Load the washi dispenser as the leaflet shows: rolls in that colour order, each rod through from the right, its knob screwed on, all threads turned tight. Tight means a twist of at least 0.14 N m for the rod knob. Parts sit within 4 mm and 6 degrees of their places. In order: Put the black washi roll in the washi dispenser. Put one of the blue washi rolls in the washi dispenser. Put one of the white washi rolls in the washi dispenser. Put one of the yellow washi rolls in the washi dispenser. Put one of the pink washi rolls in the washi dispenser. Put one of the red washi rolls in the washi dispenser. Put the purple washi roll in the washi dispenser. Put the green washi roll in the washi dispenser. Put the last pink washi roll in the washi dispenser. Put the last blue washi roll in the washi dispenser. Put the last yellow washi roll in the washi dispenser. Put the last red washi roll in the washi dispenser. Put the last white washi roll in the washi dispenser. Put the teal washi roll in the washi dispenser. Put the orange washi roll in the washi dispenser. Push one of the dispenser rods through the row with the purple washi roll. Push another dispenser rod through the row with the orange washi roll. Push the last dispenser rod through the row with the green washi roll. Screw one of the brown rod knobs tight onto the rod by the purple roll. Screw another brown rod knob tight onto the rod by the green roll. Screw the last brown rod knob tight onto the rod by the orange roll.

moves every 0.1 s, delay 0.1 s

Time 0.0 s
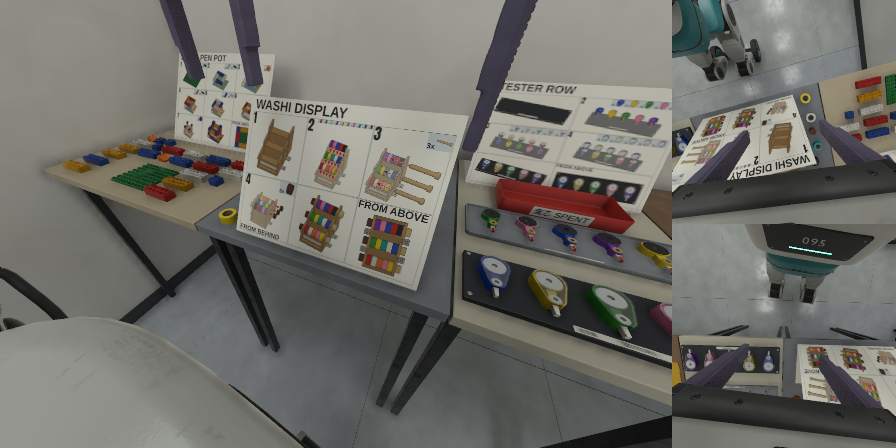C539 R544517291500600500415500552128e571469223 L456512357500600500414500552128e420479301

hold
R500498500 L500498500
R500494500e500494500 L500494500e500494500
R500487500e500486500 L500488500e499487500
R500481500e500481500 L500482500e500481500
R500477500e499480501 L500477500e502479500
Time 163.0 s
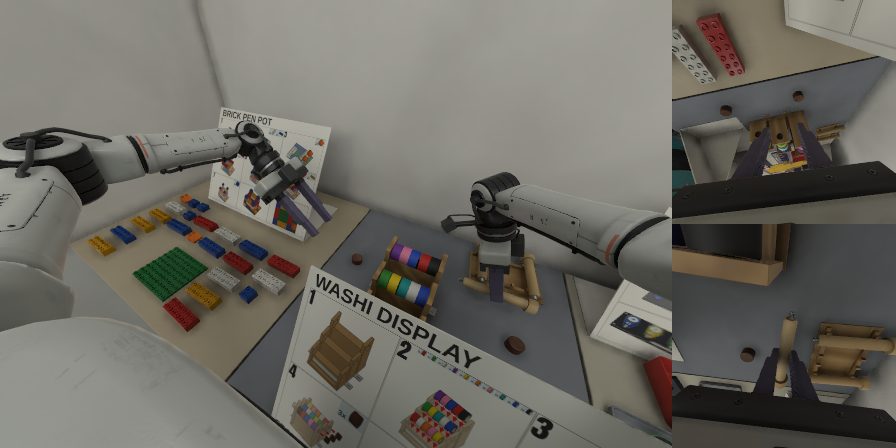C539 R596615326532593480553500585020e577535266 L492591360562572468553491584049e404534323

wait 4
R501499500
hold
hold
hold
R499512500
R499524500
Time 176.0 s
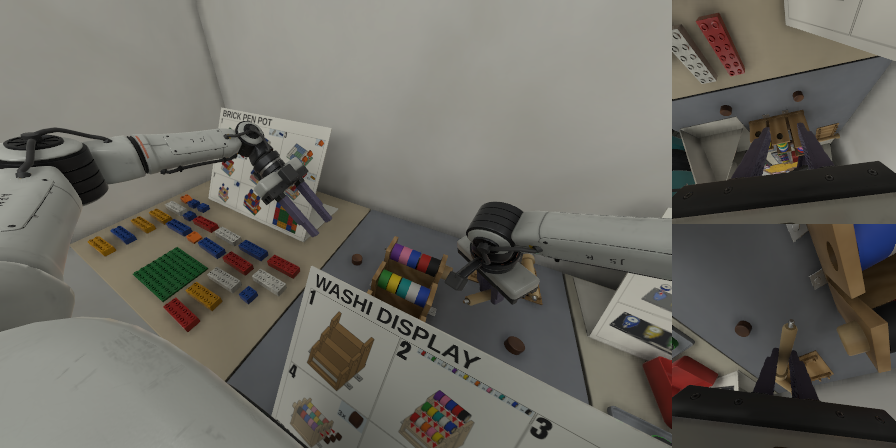C539 R588612321546588511476500597020e593521256 L492591360562572468553491584049e404534323

R469505437498539493500
R470505439498538492500
R474505449498532492500
R480504462498524494500
R488502479499513497500
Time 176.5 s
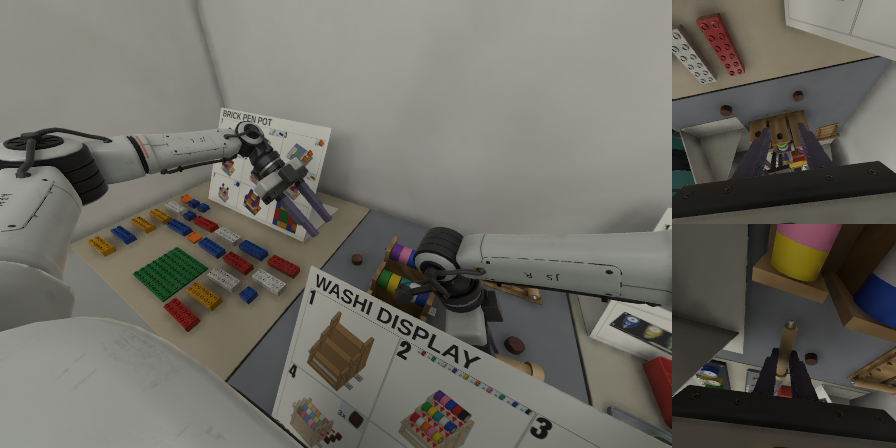C539 R571614287552581472547500588020e584524262 L492591360562572468553491584049e404534323

R496501493
hold
hold
R500513500
R500524499e494512505
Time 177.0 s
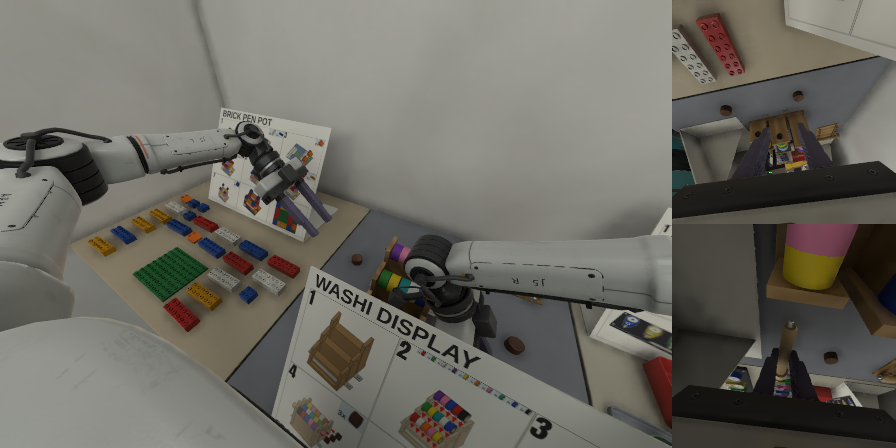C539 R569615284551580468553500585020e584525262 L492591360562572469553491584049e404534323

R500524500
R500518501500500500520
R500510500
hold
hold
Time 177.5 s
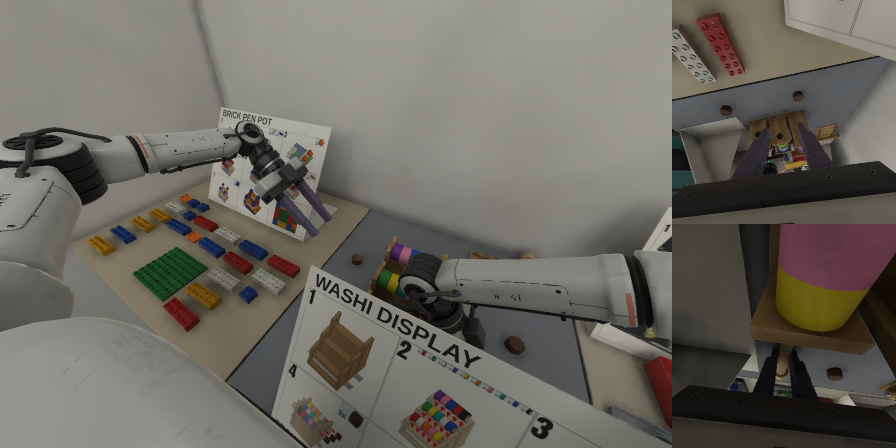C539 R569625284551579467553500585020e582530264 L492591360562572469553491584049e404534323

R500500500
hold
hold
hold
R501487500
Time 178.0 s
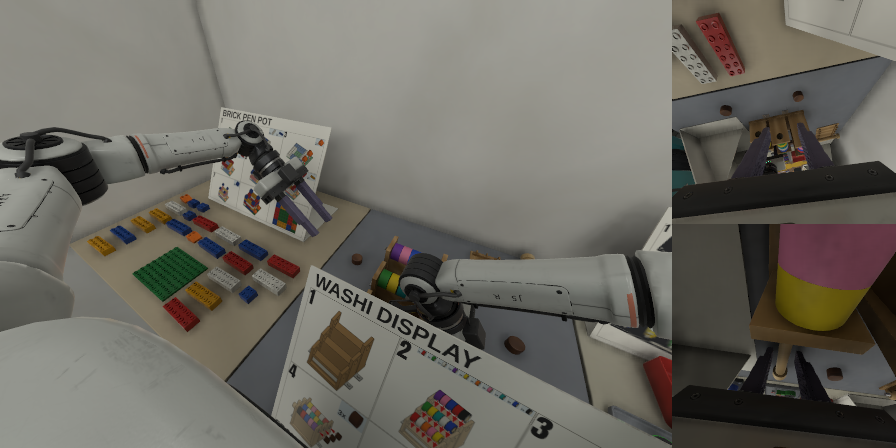C539 R569625284551580468553500585040e582530264 L492591360562572469553491584049e404534323

R502476499502500503506
R508477494508500513500
R515483490514500522500
R518490488517501527500
R517497488517500529500e565494420
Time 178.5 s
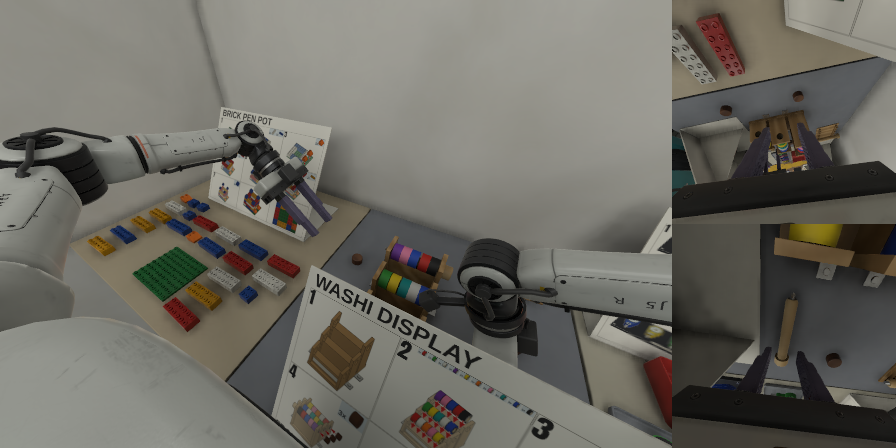C539 R573615281531593481553499585046e598520251 L492591360562572468553491584049e404534323

R516499489517500529500e555506412
R516499489516500528500e543518409
R515500490514501523500
R511499492511501518500
R506499496506500510500
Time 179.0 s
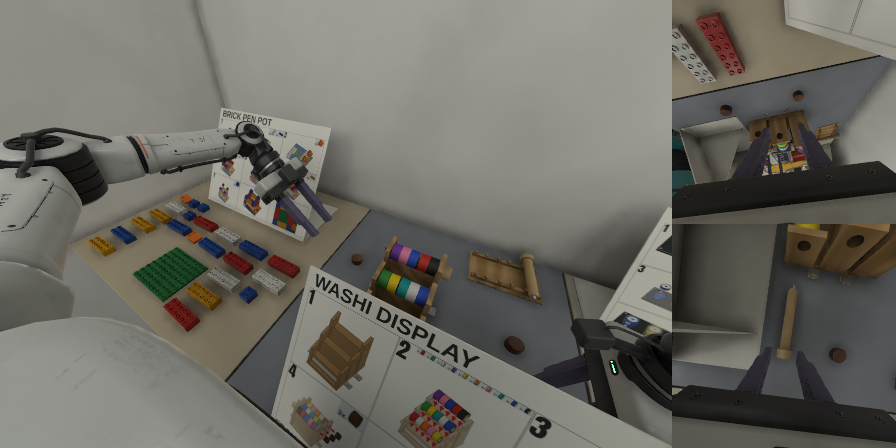C539 R582615275483598512554499584046e624525206 L492591360562572468553491584049e404534323

R503500499
hold
hold
R501514500
R501527501500500501500
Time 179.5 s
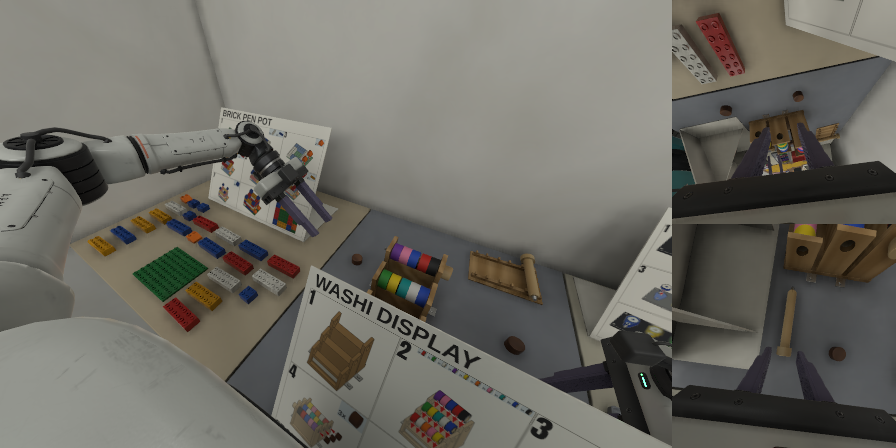C539 R583615274478596515553499585046e625528198 L492591360562572469553491584049e404534323

R501527501
R501520500
R500511499
hold
R500500500
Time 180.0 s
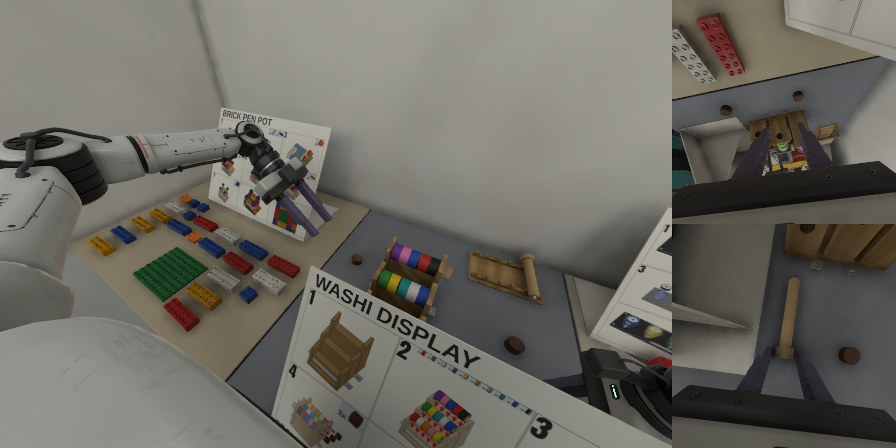C539 R583626274477596515553500585046e625533200 L492591360562572469553491584049e404534323

R500500500500500500476
hold
hold
hold
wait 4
R500489500
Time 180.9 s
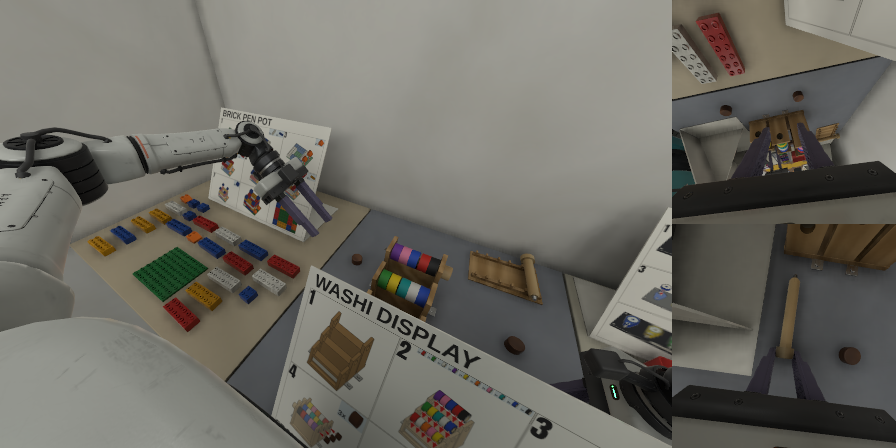C539 R583626274477596515553500585031e625533200 L492591360562572469553491584049e404534323

R499479501
R496474506505500499500
R491476511510500498500e499491492
R485486513508500498500
R483496512504500500500
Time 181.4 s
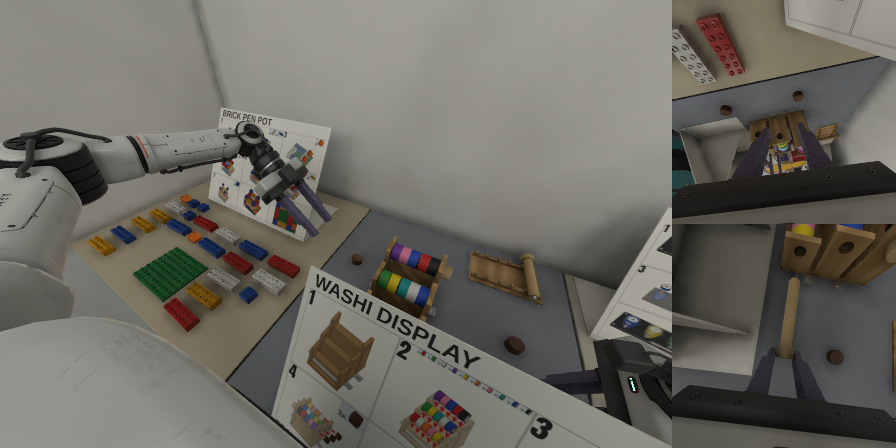C539 R581616277478595522553493584031e625530197 L492591360562572468553491584049e404534323

R489500508
R496500503
hold
hold
R494500503
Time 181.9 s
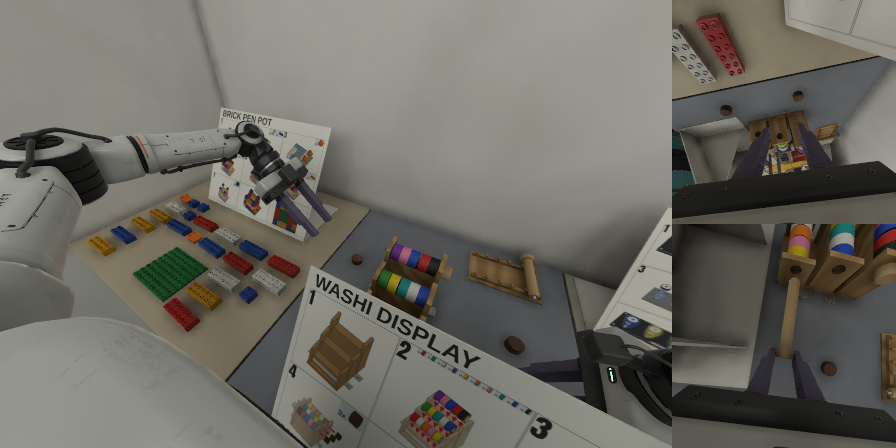C539 R576615280479594525553490584031e625529200 L492591360562572469553491584049e404534323

R489500507
R487500509
R486500509500499500500
R482500510
R479499513501500500500
